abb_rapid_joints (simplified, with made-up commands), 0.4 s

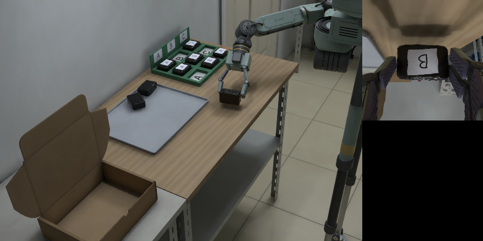R joints 81 90 -95 130 -47 58 114, 544 89 59, -13 78 -61, -99 -17 0, 75. Torso joints 619. Base. Camera -66 1415 999, 43 -68 -59, -86 -50 -5
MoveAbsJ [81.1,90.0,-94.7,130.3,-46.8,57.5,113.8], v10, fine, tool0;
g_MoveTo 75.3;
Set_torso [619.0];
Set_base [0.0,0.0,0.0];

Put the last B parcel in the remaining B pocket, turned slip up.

MoveAbsJ [63.8,103.0,-87.7,108.4,-47.5,80.3,102.3], v300, fine, tool0;
g_MoveTo 71.6;
